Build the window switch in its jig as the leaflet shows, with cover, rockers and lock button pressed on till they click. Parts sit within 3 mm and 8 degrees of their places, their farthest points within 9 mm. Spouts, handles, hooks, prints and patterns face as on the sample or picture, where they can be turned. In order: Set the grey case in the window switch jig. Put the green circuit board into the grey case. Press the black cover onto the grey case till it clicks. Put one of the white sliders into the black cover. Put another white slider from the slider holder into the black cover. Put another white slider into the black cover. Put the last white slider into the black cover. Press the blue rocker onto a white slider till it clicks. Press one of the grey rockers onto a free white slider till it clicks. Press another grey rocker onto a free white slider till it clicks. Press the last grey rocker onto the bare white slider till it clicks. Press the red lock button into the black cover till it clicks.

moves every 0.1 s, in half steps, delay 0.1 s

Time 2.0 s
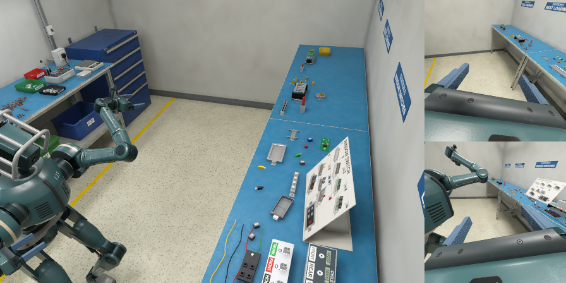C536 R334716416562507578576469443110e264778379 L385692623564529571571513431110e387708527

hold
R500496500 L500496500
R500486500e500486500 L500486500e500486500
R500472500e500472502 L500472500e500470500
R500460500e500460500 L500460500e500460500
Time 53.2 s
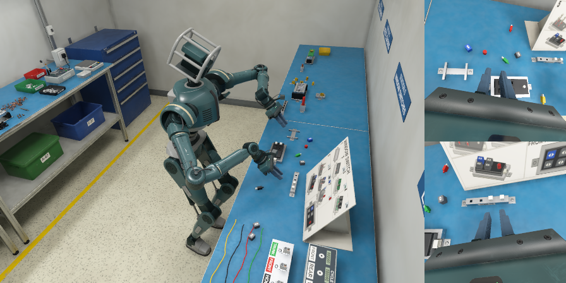C536 R572758527568571482475499403019e471725497 L589735614556574462445499416020e558696710

R554520505499520496500 L537478573498522500500
R542516503498516498500 L528490555498516500500
R522510501 L516498529
R506504499
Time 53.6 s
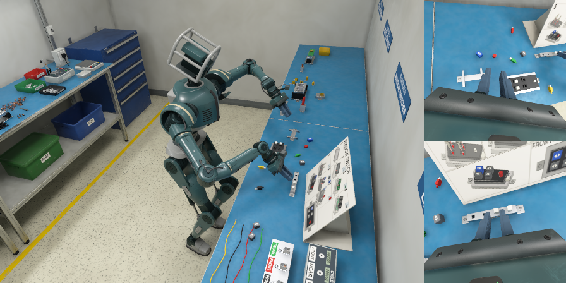C536 R581762528567570474464499407019e480728504 L595731626551573455435498424020e546694723

R500502498500500498500 L500502500
Re501494496
hold
hold
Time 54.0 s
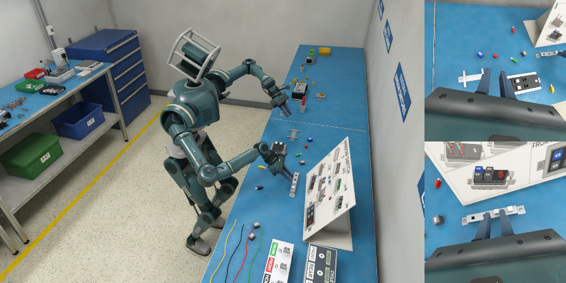C536 R581762527567569474464499407019e480728503 L595732626551573455435499424020e546695723

R511508496
R522516489
R522518491
R517516495
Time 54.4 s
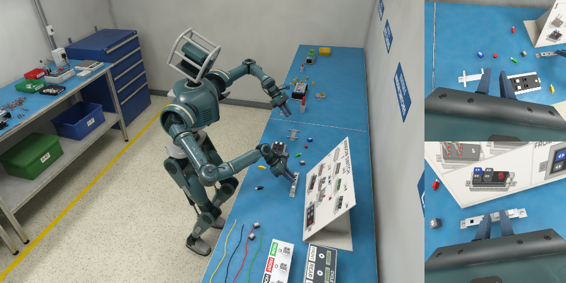C536 R585764526567569474464499407019e482728504 L595732626551573455435499424020e546695723

R511512496
R505508497500502500500
R502504500
hold
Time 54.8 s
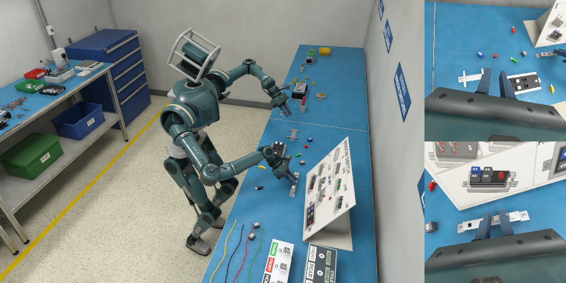C536 R586766525567569473464499407019e483729506 L595732626551573455435499424020e546695723

hold
hold
R500500500500500500488
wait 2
R500500500
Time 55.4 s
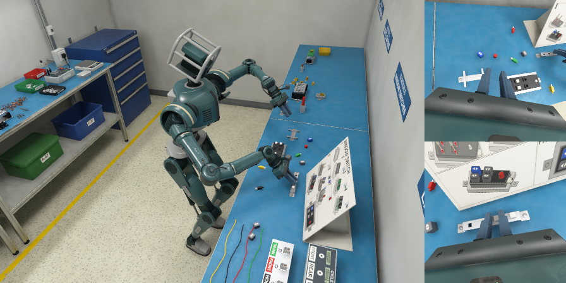C536 R586766525567569473464499407011e483729506 L595732626551573455435499424020e546695723

hold
R500500500500500500497
R500486500500500500497
R500462500500500500504
R495446517
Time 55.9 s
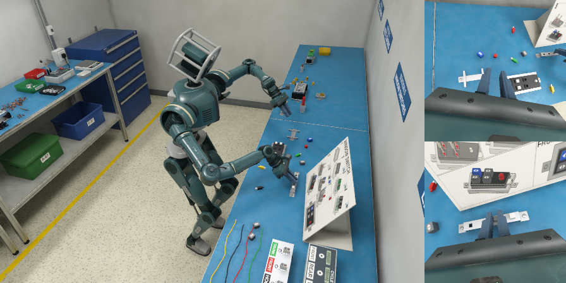C536 R586763525567569473464499407011e483728505 L595732626551573455435499424020e546695723

R488444553
R483450578
R482462590
R481474594
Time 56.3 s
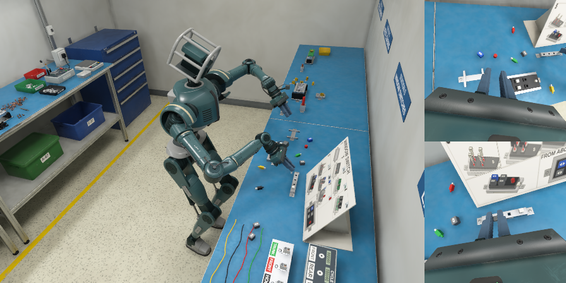C536 R583752540567569473464499407011e489726508 L595732626551573455435499424020e546695723

R481484596e541498537
R479490596e545478534
R478494598500498502500e552458533
R478498598e555446537
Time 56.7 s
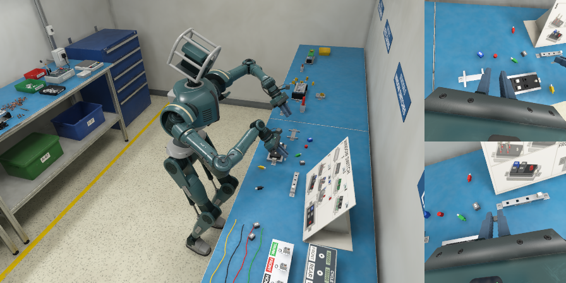C536 R579749562567569473464499407011e499722516 L595732626551573455435499424020e546695723

R478502598e555446547
R478506598e556442557
R479514596e550450565
R481516584e540470567
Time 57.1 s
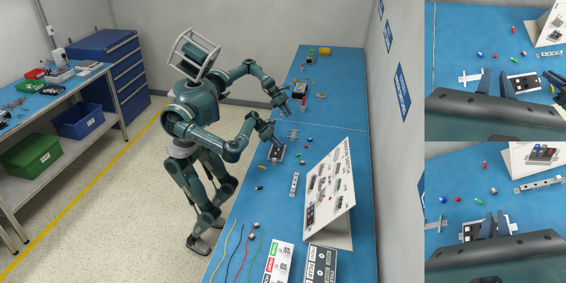C536 R575750584568569473464499407011e511710528 L595732626551573455435499424020e546695723

R485516567e528480555
R489512543500500500500e518486539
R495504517e508490515
Re502496502
